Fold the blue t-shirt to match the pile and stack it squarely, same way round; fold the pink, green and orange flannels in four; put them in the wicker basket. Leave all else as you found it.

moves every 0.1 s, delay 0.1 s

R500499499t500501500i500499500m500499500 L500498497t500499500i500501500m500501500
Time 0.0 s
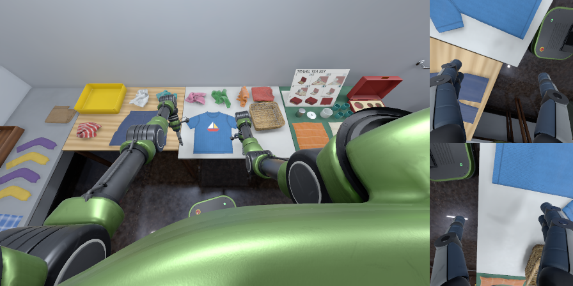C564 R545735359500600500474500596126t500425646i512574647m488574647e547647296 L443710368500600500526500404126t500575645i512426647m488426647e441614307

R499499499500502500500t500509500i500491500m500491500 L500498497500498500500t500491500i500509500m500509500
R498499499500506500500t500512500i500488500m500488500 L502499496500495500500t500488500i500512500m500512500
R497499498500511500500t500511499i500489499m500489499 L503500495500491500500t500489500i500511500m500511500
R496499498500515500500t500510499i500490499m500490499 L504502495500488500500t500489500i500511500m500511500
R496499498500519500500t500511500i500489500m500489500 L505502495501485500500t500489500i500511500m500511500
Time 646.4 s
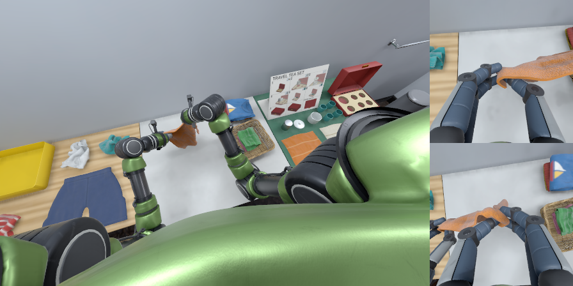C564 R476648351486586548596499528000t500495645i512506646m488507647e539653274 L436660339488579561599505513000t500506646i512492648m488495647e444655229

R521518500506490495500 L499478497491496501500
R515514499505492496500 L499483497493497501500
R509509499 L499489498
hold
hold
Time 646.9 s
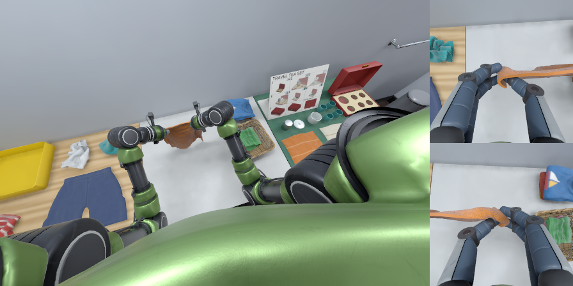C564 R482654351486584552592492538000t500495645i512506646m488507647e544654269 L435654338485584553598508516000t500506646i512493648m488495647e442655237

hold
R501499499
hold
hold
R502499499
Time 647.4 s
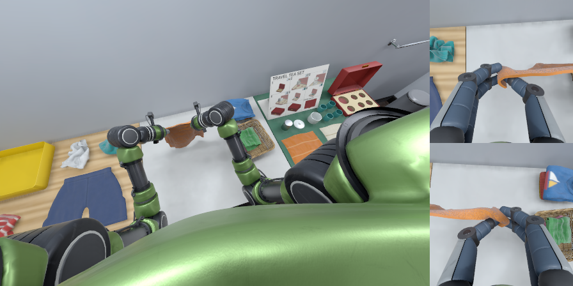C564 R482654351486584552592492538000t500495645i512506646m488507647e544654269 L435654338485584553598508516000t500506646i512493648m488495647e442655237

hold
hold
hold
hold
hold
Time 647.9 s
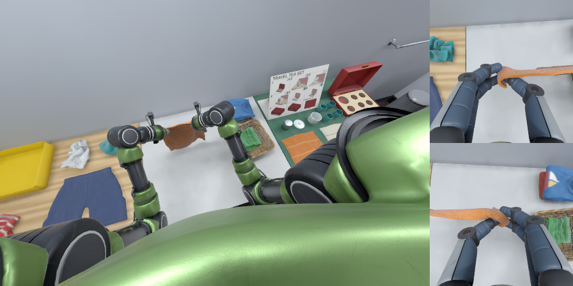C564 R482654351486584552592492538000t500495645i512506646m488507647e544655269 L435654338485584553598508516000t500506646i512493648m488495647e442655237

hold
hold
hold
hold
hold
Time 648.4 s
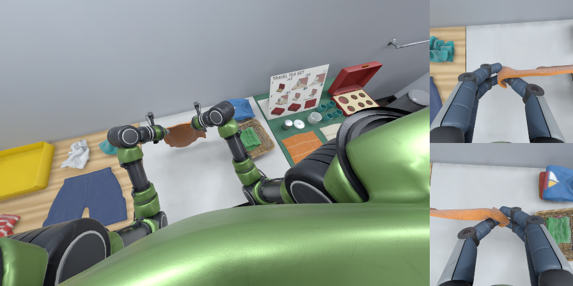C564 R482654351486584552592492538000t500495645i512506646m488507647e544655269 L435654338485584553598508516000t500506646i512493648m488495647e442655237

hold
hold
hold
hold
hold
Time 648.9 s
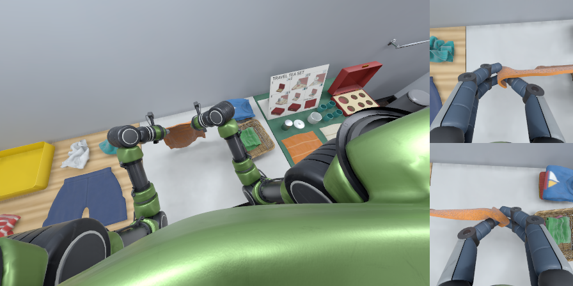C564 R482654351486584552592492538000t500495645i512506646m488507647e544655269 L435654338485584553598508516000t500506646i512493648m488495647e442655237

hold
hold
hold
hold
hold
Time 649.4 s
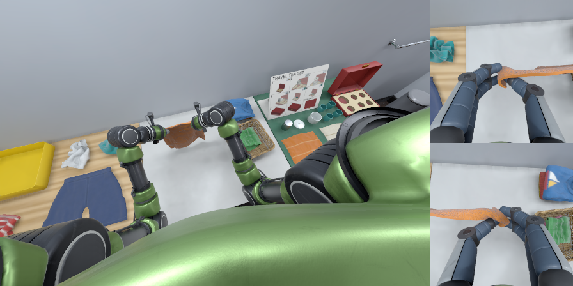C564 R482654351486584552592492538000t500495645i512506646m488507647e544655269 L435654338485584553598508516000t500506646i512493648m488495647e442655237

hold
hold
hold
hold
hold
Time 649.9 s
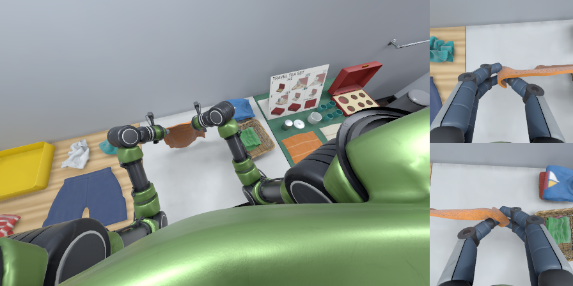C564 R482654351486584552592492538000t500495645i512506646m488507647e544655269 L435654338485584553598508516000t500506646i512493648m488495647e442655237

hold
hold
hold
hold
hold
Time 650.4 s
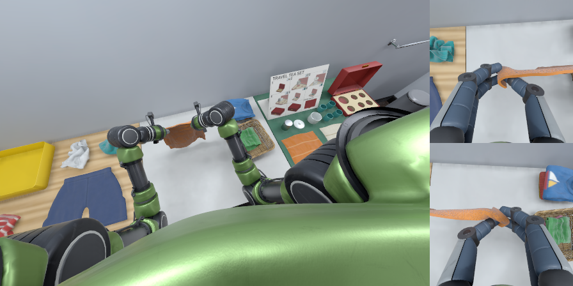C564 R482654351486584552592492538000t500495645i512506646m488507647e544655269 L435654338485584553598508516000t500506646i512493648m488495647e442655237

hold
hold
hold
hold
hold
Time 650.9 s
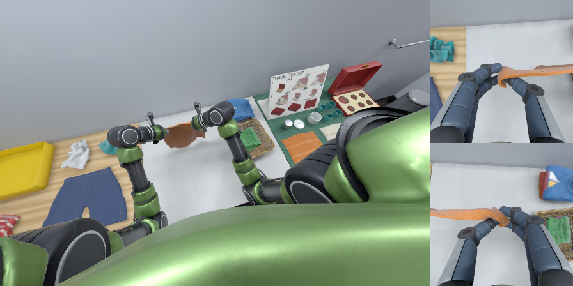C564 R482654351486584552592492538000t500495645i512506646m488507647e544655269 L435654338485584553598508516000t500506646i512493648m488495647e442655237

hold
hold
hold
hold
hold
R499503503499500501500 L500503503499499499500
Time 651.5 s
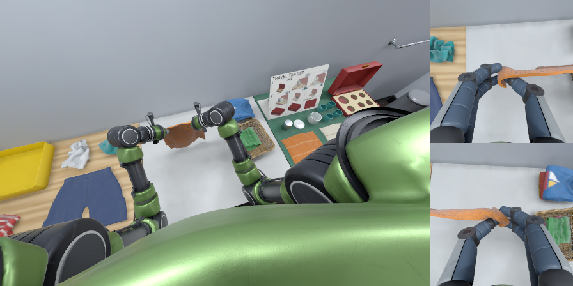C564 R482654351486584552592492538000t500495645i512506646m488507647e544655269 L435654338485584553598508516000t500506646i512493648m488495647e442655237

R498507508499501501500 L498507507
R497513512497502501500 L497513511498498498500
R497517512497503501500 L496517512497497497500
R498521508495503501500 L497520509496496496500
R500523503495504501500 L498522503496496496500
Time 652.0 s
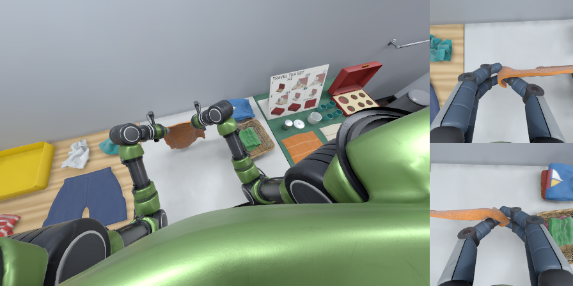C564 R481658355486585550593494536000t500495645i512506646m488507647e543654270 L434658342486586550598506518000t500506646i512493648m488495647e441655239

R503523495493504501500 L501523494495495496500
R505523487493505500500 L503523486494495496500
R507521482493504500500 L505521482494496496500
R507520480493503499500 L505520480494497496500
R507518479493503499500 L506518478494497497500
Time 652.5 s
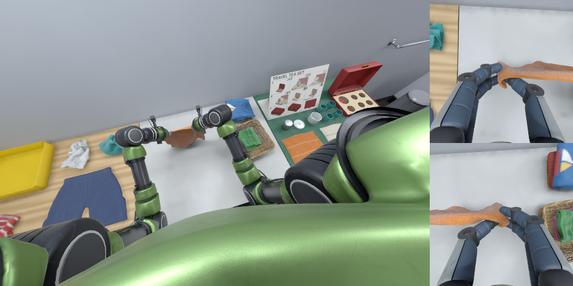C564 R482668352488590542595498531000t500495645i512505646m488507647e546655266 L435668339488590542597502524000t500506646i512493647m488495647e442655234

R507518478493502499500 L506518477494498497500
R507517477493502499500 L506517477494498498500
R507518477493502500500 L506518477494498497500
R507518478494502500500 L506518478494498498500
R507519479495502499500 L506519479495498498500
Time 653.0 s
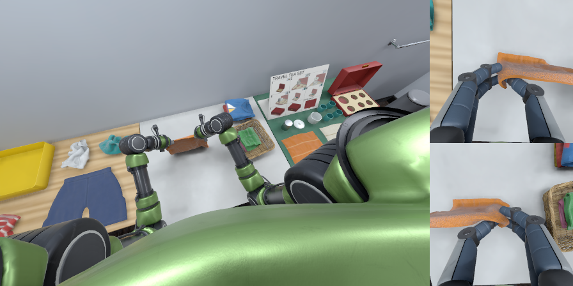C564 R485676343490594533596500528000t500495645i512505646m488507647e550655260 L437676329491594534596500527000t500506646i512493647m488495647e444655227

R507520480496502499500 L506520480496498498500
R506520480496502499500 L506520480496498498500
R506521480496502500500 L506520480496498498500
R506520480496502500500 L506520480496498498500
R506521480495502500500 L506521480496498498500
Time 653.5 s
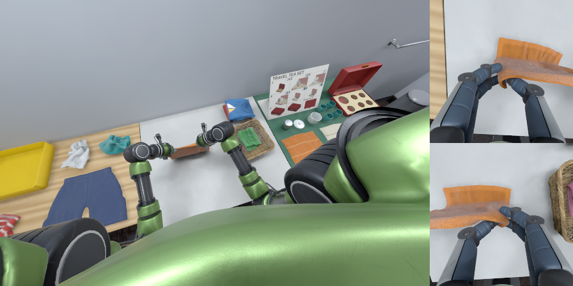C564 R487685335492596528597501525000t500494645i512505646m488507647e554655253 L440685321492596527595499530000t500506646i512493647m488495646e446654219

R506521481495502499500 L506521480496498498500
R506520482496502499500 L505520481496498499500
R505518483496502499500 L505519483497498499500
R505515485497502500500 L504516486497498499500
R504512489 L503512489
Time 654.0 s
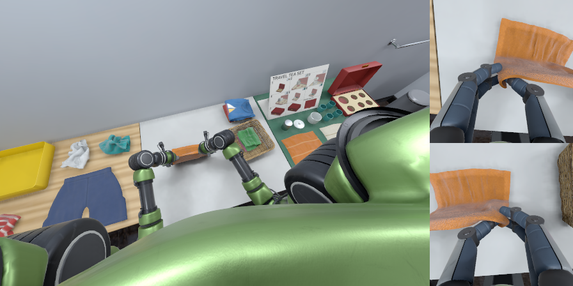C564 R490693327494597522598501522000t500494645i512505646m488507647e558654248 L442693314494597522594499533000t500506646i512493647m488495646e447653212

R503508493499501500500 L502507493
hold
hold
hold
hold
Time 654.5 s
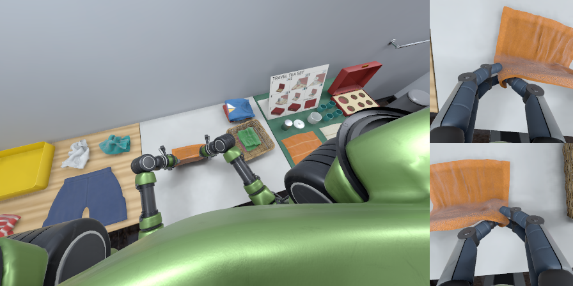C564 R490696325494598520598501521000t500494645i512505646m488507647e559654247 L442696311494598520594499534000t500506646i512493647m488495646e448653211

L500499499
hold
R500499499 L499499499
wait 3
R499501502498500500500 L499501502498500499500
R499503505497500499500 L498503505497500499500
R498506508496500499500 L496506509496500499500
